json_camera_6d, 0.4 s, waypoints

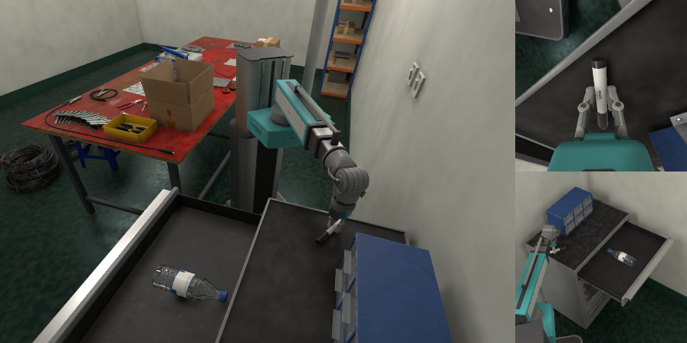R 244 174 845, -6 77 63, 67 50 -55, 16. Camera 774, 6 -78 -63
{"arm": {"position": [0.244, 0.174, 0.845], "rotation": [0.743, -0.392, 0.543, 0.667, 0.501, -0.551], "gripper": 0.016}}

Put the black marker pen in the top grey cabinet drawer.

{"arm": {"position": [0.245, 0.157, 0.831], "rotation": [0.748, -0.388, 0.539, 0.662, 0.504, -0.556], "gripper": 0.012}}
